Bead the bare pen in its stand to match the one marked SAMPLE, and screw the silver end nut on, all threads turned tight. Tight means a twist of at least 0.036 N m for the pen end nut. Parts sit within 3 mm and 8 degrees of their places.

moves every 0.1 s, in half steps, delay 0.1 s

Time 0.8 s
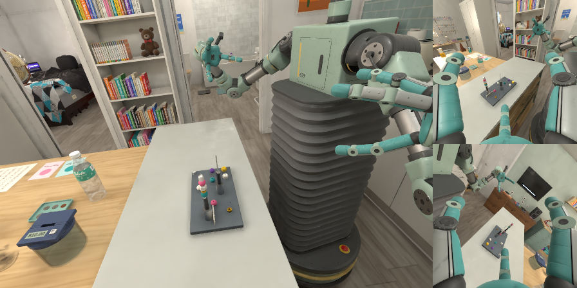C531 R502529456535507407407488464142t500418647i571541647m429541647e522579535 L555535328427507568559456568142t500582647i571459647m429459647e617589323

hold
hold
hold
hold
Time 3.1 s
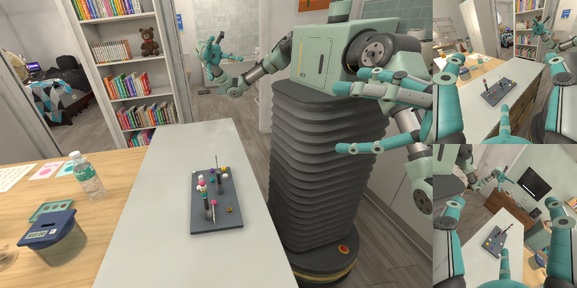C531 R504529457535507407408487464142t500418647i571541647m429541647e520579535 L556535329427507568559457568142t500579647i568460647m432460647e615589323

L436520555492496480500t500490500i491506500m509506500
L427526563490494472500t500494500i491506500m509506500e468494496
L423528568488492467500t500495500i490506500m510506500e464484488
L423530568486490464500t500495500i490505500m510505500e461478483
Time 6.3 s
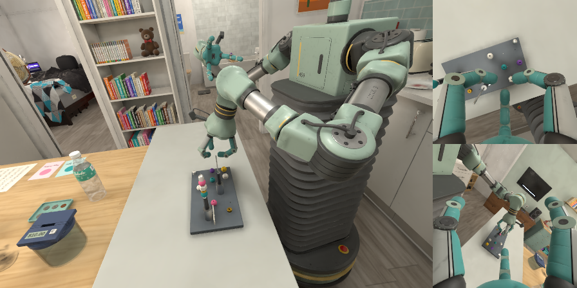C531 R504529457535507407408487464142t500418647i571541647m429541647e521579535 L490588383467594512474479594029t500522633i519489633m481489633e555555326

hold
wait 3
L499512504499500497500e492498506
L491532508497498495500e486496510
L485558514494494492500e477494518
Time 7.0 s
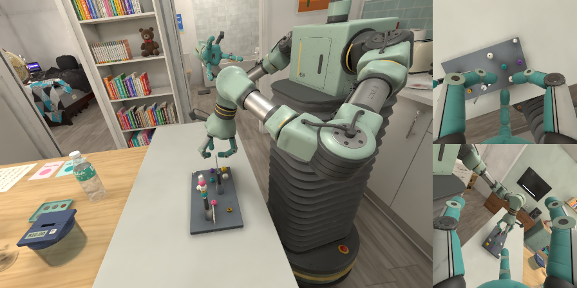C531 R504529457535507407408487464142t500418647i571541647m429541647e521579535 L490589383468594512474479594029t500522633i519489633m481489633e555555326

L481574515490492491500e472500527
L484584510489490488500e474504527
L489582503490492491500e479510527
L495568496494494494500
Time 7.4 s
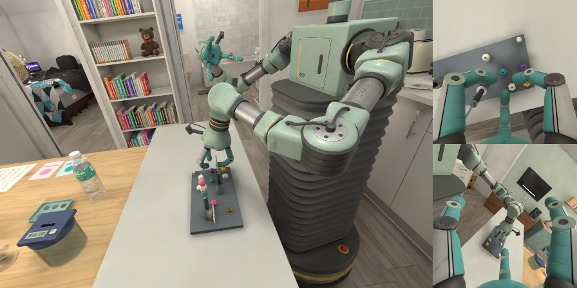C531 R504529457535507407408487464142t500418647i571541647m429541647e520579535 L487603385474596505468486594029t500522633i519489633m481489633e551554330

L499550496497496497500
L503528497
hold
hold
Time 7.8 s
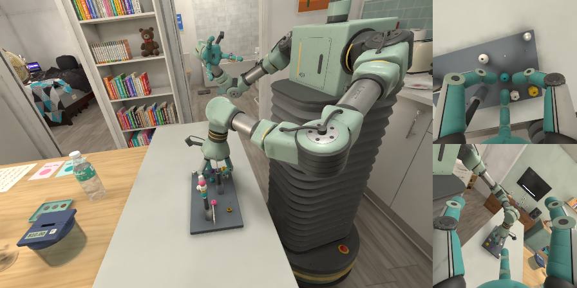C531 R504529457535507407408487464142t500418647i571541647m429541647e521579535 L487611384476597503466489593029t500522633i519489633m481489633e550557332

hold
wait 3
L503510499
L501522496
L501530496
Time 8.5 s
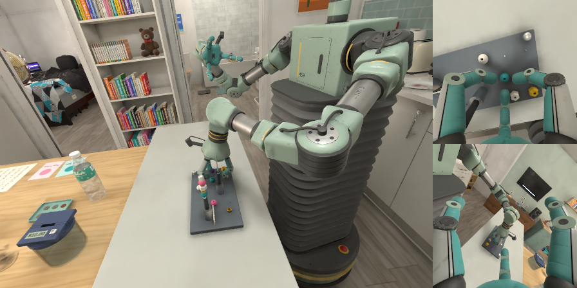C531 R504529457535507407408487464142t500418647i571541647m429541647e521579535 L487612384476597503466489593029t500522633i519489633m481489633e550557332

L501528498
L503524499e497502503
L503516499e495496503
L503508499e496492501
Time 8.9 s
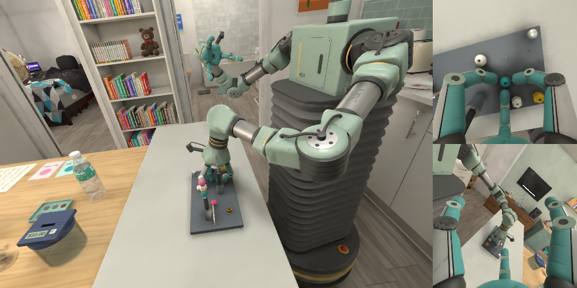C531 R504529457535507407408487464142t500418647i571541647m429541647e521579535 L487617384476597503466489593029t500522633i519489633m481489633e551560333

L502502501500500500500e497498503
hold
Lt500496500i496502500m503502501
Lt500495500m504502501
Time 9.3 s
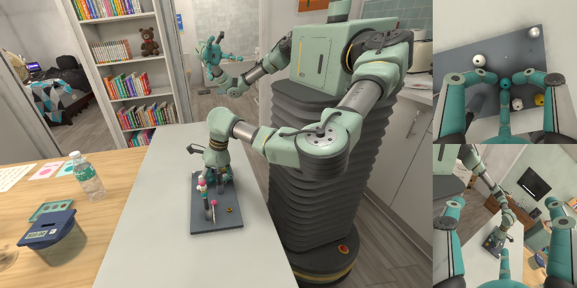C531 R504529457535507407408487464142t500418647i571541647m429541647e521579535 L487618384476597503466489593028t500522633i519489633m481489632e550559332

Lt500495500i495503500
L503498499t500496500i495503500m504502500
Lt500496500i495503500m504502500
Lt500496500i495503500m504503500
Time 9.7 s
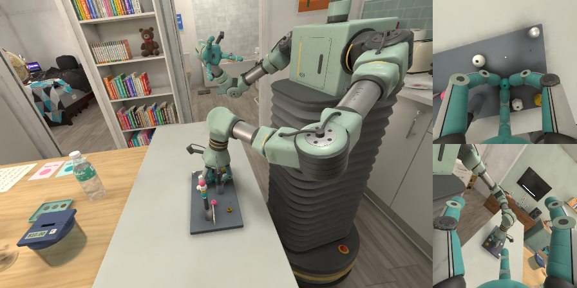C531 R504529457535507407408487464142t500418647i571541647m429541647e521579535 L487618384476597503466489593016t500516633i514492633m486492633e550559333

Lt500500499i498501498m501501499
Lt500498497i495503495m505503496
Lt500495495i492505493m508504493
Lt500494496i492505494m509505494
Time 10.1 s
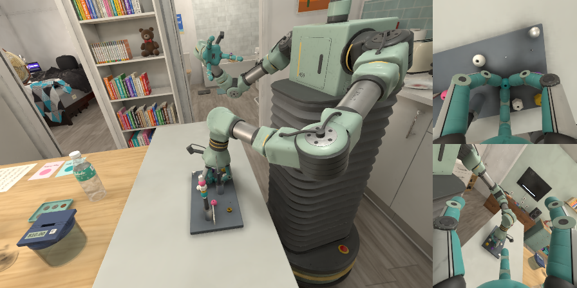C531 R504529457535507407408487464142t500418647i571541647m429541647e521579535 L487618384476597503466489593014t500516632i512493632m487493632e551559332

Li492504495m508504495
hold
Lt500497498i495502497m505503497
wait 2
L502488501
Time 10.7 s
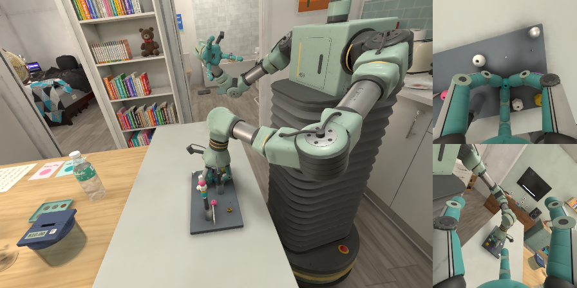C531 R504529457535507407408487464142t500418647i571541647m429541647e521579535 L487618384476597503466489593013t500515632i512494632m488493632e551559332

L502476501
L504456501
L504436501
L506408502
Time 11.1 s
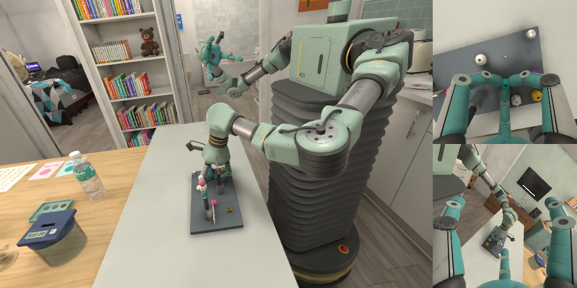C531 R504529457535507407408487464142t500418647i571541647m429541647e521579535 L487614384476597503466489593013t500515632i512494632m488493632e550557332

L511386499
L518374489
L528374473
L536384455
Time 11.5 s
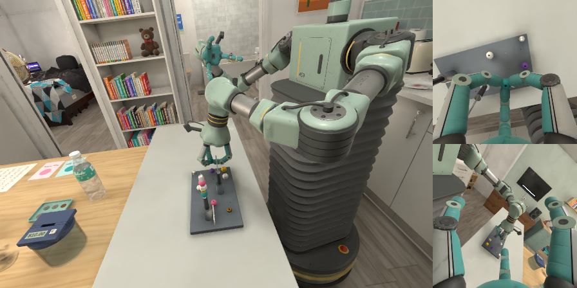C531 R504529457535507407408487464142t500418647i571541647m429541647e521579535 L488595383476597503466489593013t500515632i512494632m488493632e549546329

L542400442e537446457
L541430440t500495498i494503497m506504496
L534460448t500495497i493504496m507505495
L521482467t500496498i494503497m506504496
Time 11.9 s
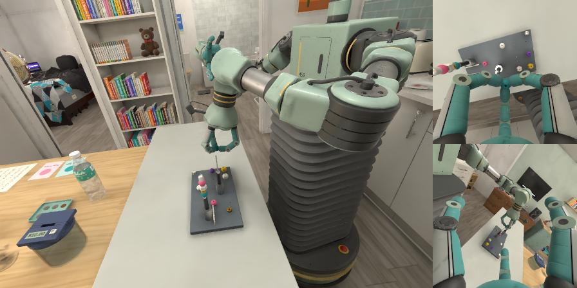C531 R504529457535507407408487464142t500418647i571541647m429541647e521579535 L495580374475597503466489593013t500515632i512494632m488493632e554535322

L509494484t500497498i496503497m505504496
hold
hold
Li495502497
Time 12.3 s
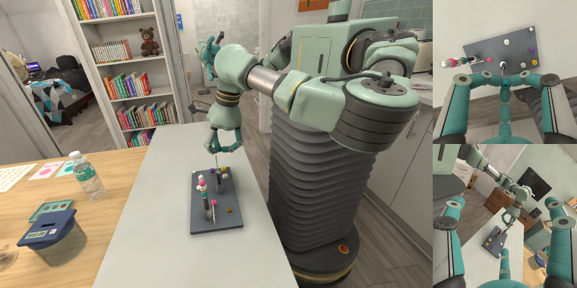C531 R504529457535507407408487464142t500418647i571541647m429541647e521579535 L496579371476597503466489593013t500516632i512494632m487493632e558534319

hold
hold
hold
hold
L493500496
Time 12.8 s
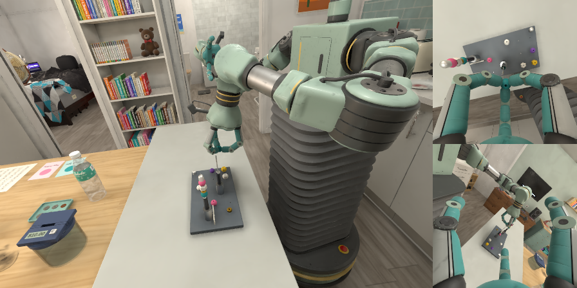C531 R504529457535507407408487464142t500418647i571541647m429541647e521579535 L496579371476597503466489593013t500516632i512494632m487493632e558534319

L485502493
L483506493
L491510495
L497512497
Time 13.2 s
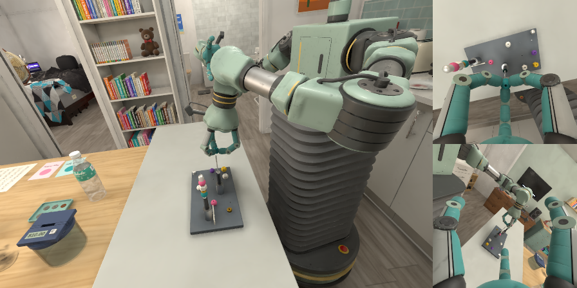C531 R504529457535507407408487464142t500418647i571541647m429541647e521579535 L494580370476597503466489593013t500516632i512494632m487493632e557534320

L500510500
L502508501
L504506501
hold
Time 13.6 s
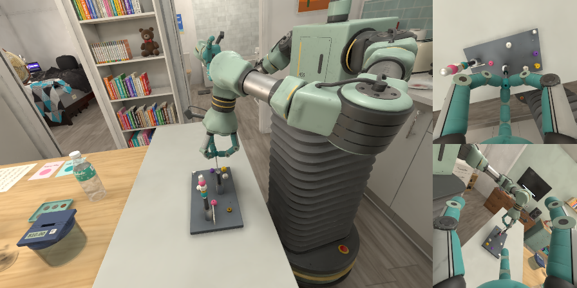C531 R504529457535507407408487464142t500418647i571541647m429541647e521579535 L493582370476597503466489593013t500516632i512494632m487493632e557536320

hold
hold
L503514499
L503534499
L503552499
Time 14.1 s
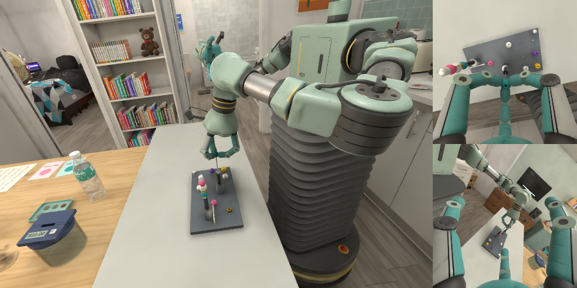C531 R504529457535507407408487464142t500418647i571541647m429541647e521579535 L493583370476597503466489593013t500516632i512494632m487493632e557536320

L502560501
L502556501
L502546501
L502528501
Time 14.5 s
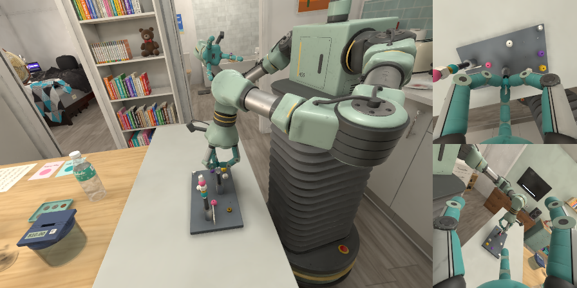C531 R504529457535507407408487464142t500418647i571541647m429541647e521579535 L493593370476597503466489593013t500516632i512494632m487493632e558542320

Li497502498m503503497
Lt500499499i499501499m501501499
Lt500501500i501500500m499500500
Lt500502500i502499500m498499500
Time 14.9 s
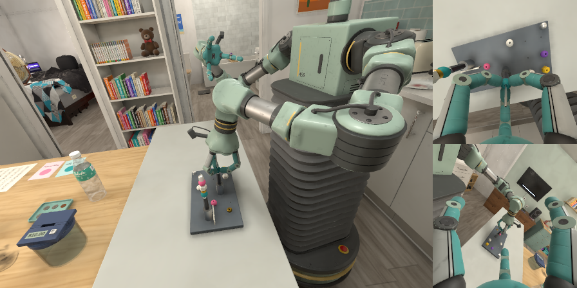C531 R504529457535507407408487464142t500418647i571541647m429541647e521579535 L493596370476597503466489593013t500516632i512494632m487493632e559545320

Lt500503500i503498500m497498500
Lt500504500i504498500m497498500
Lt500505500i505496500m496497500
Lt500503500
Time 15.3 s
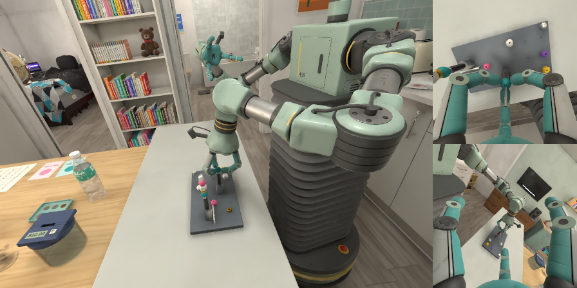C531 R504529457535507407408487464142t500418647i571541647m429541647e521579535 L493596370476597503466489593022t500520632i516492632m484491632e559545320

hold
Lm499499501
Lm499499501
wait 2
L502476501t500498500i498501499m502501499
L502450501t500496499i495503498m505503498
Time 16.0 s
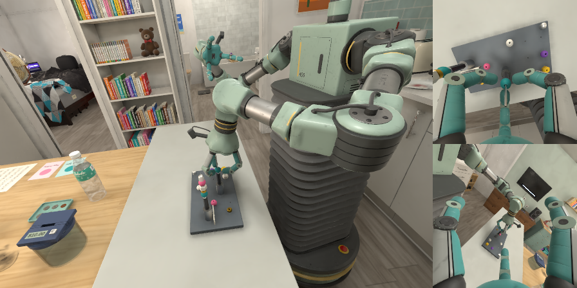C531 R504529457535507407408487464142t500418647i571541647m429541647e521579535 L493596370476597503466489593028t500522632i519489632m481489633e559545320

L502424501t500499500i498501500m502501499
L504414499t500497499i496502498m505503498
L503424497t500501501i502499501m498499501
L504444489500498500500
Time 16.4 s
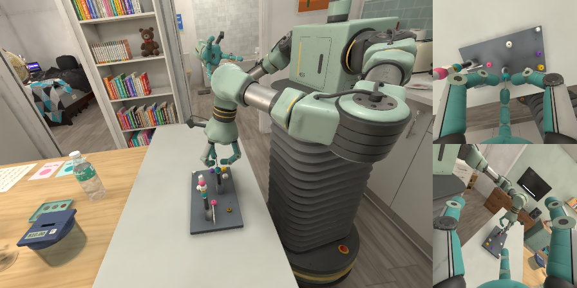C531 R504529457535507407408487464142t500418647i571541647m429541647e521579535 L493586370476597503466489593021t500520632i516491631m484491631e558538320

L506474468504486499500
L511500447509472499500m499499501
L518532430516454497500
L527562425520442496500e558562470
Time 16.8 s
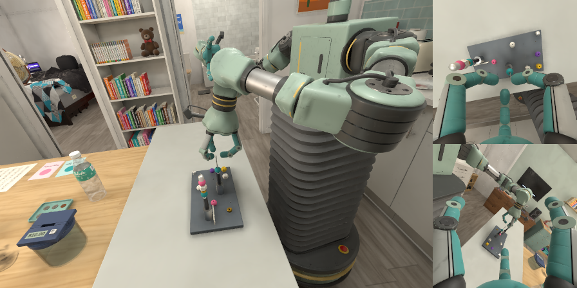C531 R504529457535507407408487464142t500418647i571541647m429541647e521579535 L494580365476597503459487591025t500520633i517490632m482490632e560535317

L530588432525434495500
L533604443525430493500
L529608461523432493500
L524606472521436494500
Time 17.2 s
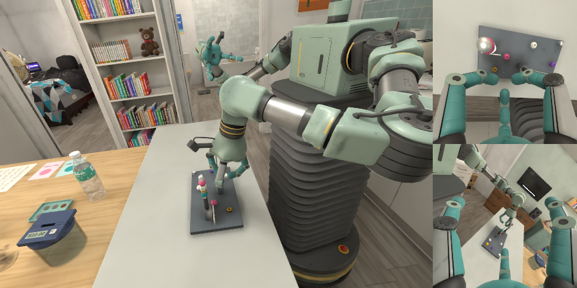C531 R504529457535507407408487464142t500418647i571541647m429541647e521579535 L498593354477597508429478567025t500520633i518490632m482489633e571546312

L515590486514456496500
L507568492
L503538499
hold
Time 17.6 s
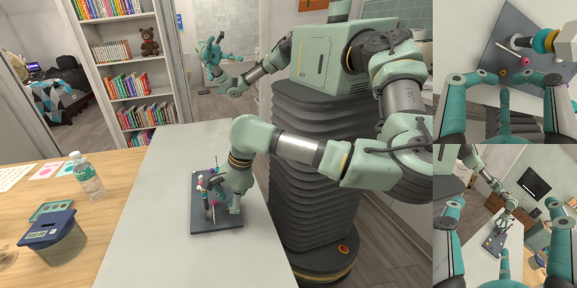C531 R504529457535507407408487464142t500418647i571541647m429541647e521579535 L501610350478597511412476541025t500520633i518490632m482489633e577557312

hold
hold
hold
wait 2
L499508502
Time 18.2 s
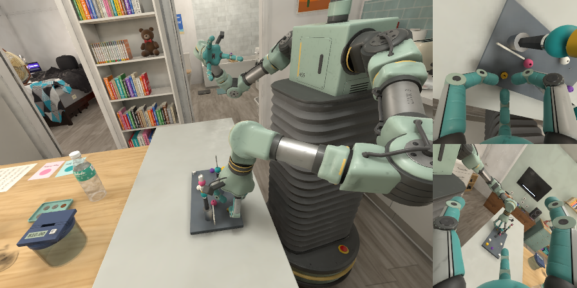C531 R504529457535507407408487464142t500418647i571541647m429541647e521579535 L501612350478597510412475541025t500520633i518490632m482489633e578558313

L499520504
L497528503
L499528504
L499522504
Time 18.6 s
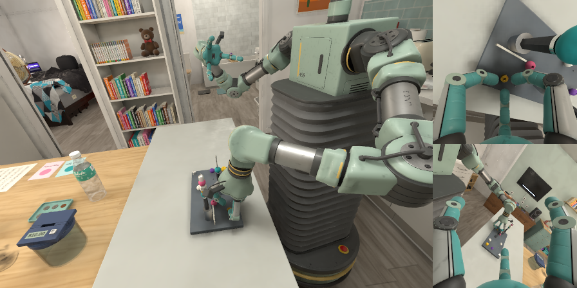C531 R504529457535507407408487464142t500418647i571541647m429541647e521579535 L500616350478597510412475541025t500520633i518490632m482489633e577559313

L499516502
hold
L502502501
hold
